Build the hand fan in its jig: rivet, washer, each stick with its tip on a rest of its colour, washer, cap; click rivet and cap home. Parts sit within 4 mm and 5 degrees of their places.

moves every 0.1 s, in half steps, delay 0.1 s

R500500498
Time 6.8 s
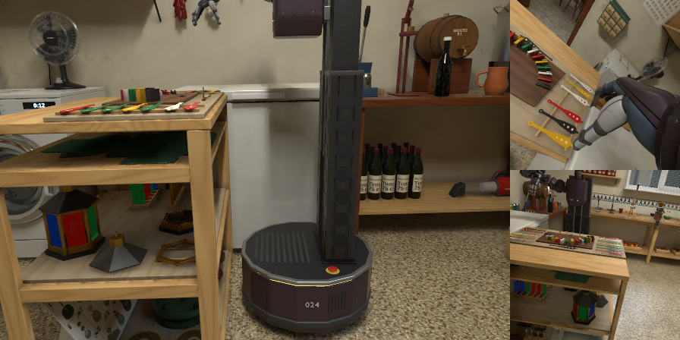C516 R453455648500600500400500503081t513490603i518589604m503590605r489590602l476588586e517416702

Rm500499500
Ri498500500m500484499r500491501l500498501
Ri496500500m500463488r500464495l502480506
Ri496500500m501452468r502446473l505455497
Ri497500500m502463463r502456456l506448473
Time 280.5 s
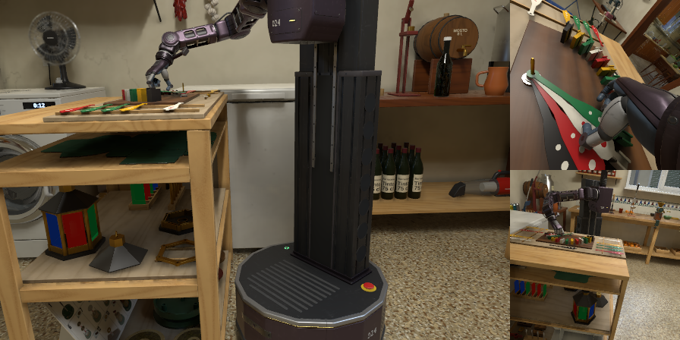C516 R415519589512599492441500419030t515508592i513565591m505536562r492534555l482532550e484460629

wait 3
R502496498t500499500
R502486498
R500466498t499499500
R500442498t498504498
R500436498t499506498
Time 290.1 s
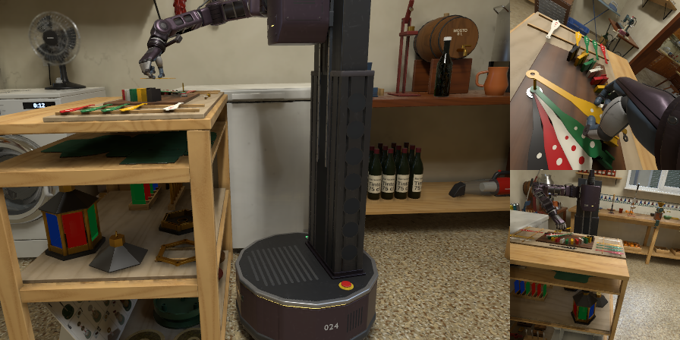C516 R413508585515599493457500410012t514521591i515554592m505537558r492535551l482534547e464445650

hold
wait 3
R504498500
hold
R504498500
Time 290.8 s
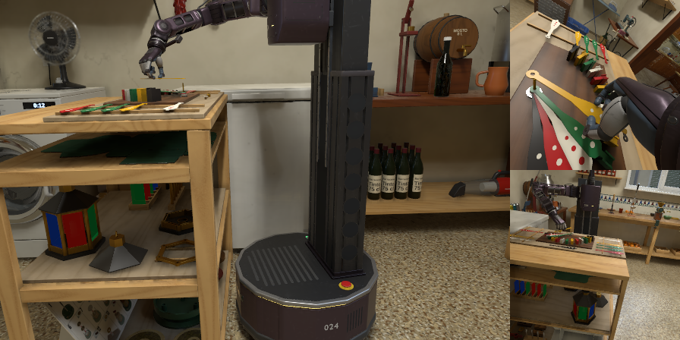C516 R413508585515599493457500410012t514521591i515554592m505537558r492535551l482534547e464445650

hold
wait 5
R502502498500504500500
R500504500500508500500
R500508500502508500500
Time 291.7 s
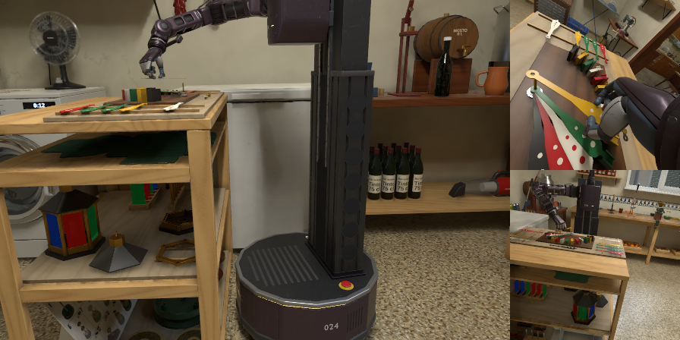C516 R413508586515599492455500411012t514521591i515554592m505537558r492535551l482534547e464445651

R502512500
R502514498
R502514498
R502514498
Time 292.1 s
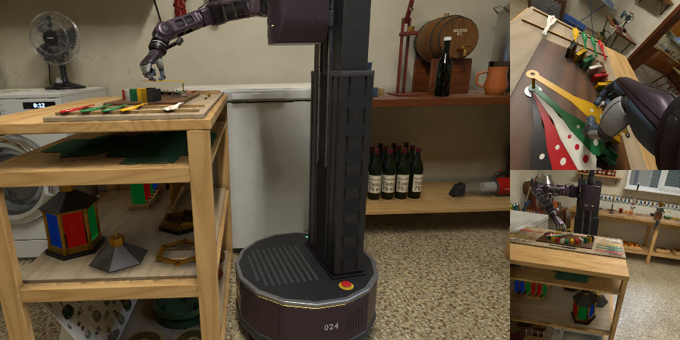C516 R413510586515599493453500412012t514521591i515554592m505537558r492535551l482534547e464445650

R502516498
R502512498
hold
hold
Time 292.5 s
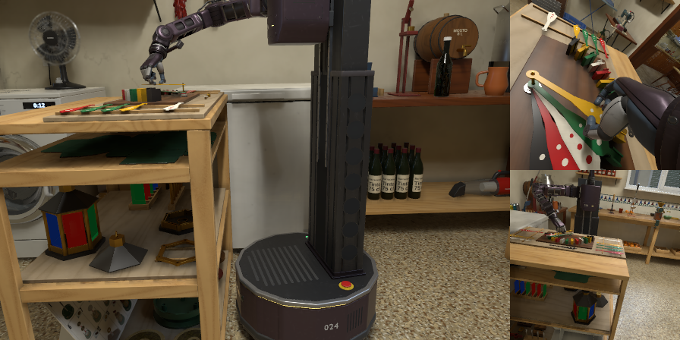C516 R413513586515599493453500412012t514521591i515554592m505537558r492535551l482534547e463446650

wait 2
R502508500
R502516500
R502522500
R500520498
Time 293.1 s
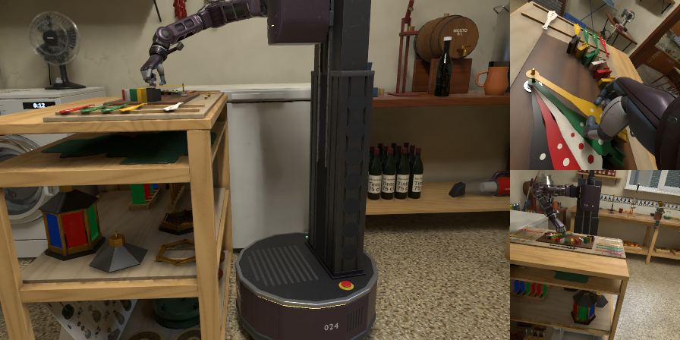C516 R414515586515599493453500412012t514521591i515554592m505537558r492535551l482534547e463448650

R500516498
R502512498
hold
hold
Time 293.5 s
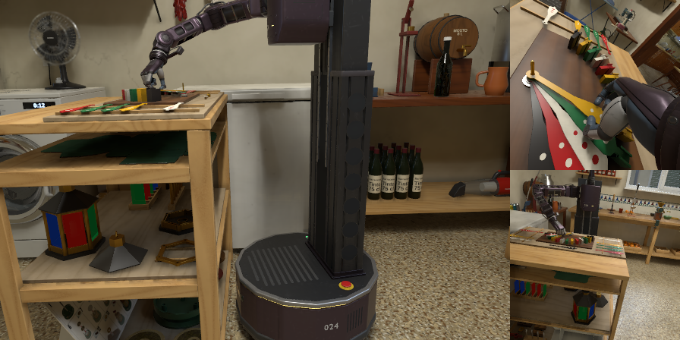C516 R413518586515599493453500412012t514521591i515554592m505537558r492535551l482534547e463449649

hold
Rt501502499i500497499
hold
hold
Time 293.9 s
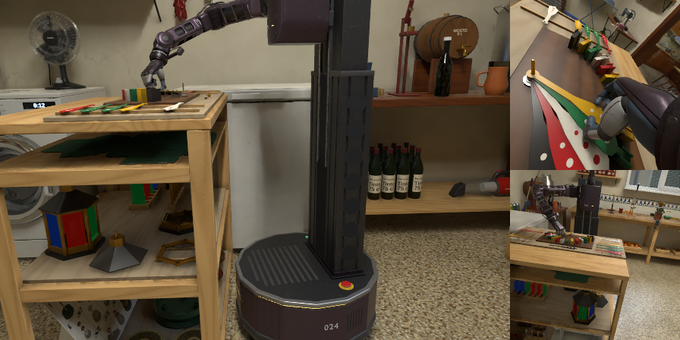C516 R413518586515599493453500412012t514521591i515554592m505537558r492535551l482534547e463449649

hold
Rt500501499i500498499
Rt500499500i500501500
Rt500497500i500502500
Rt500495500i500505500
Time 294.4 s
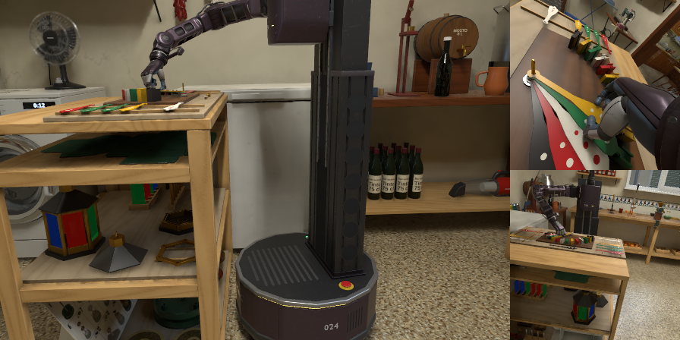C516 R413518586514599493453500412013t514521591i514555592m505537558r492535551l482534547e463449649

Rt498491500i499510499m500500501r500500501l500500501
Rt498491500m500500503r500500502l500499502
Rt498492499r500499503
Rt500495499m500500503l500499502
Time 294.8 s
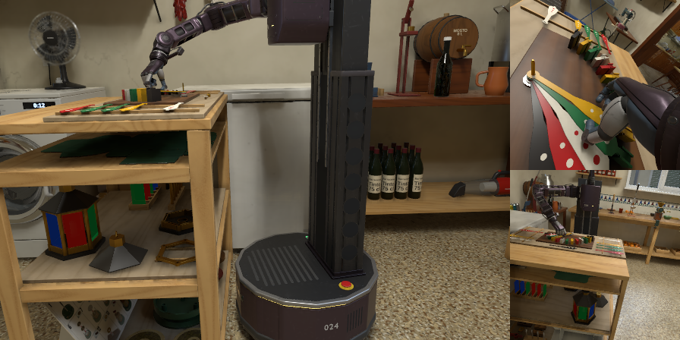C516 R413518586514599493453500412026t512512591i514564591m505537560r492535553l482533548e463449649

Rr500500502
Rt501499499r500500501
Rt502500499
hold
Rt502500499
Rt501500499
R500494498t501501499
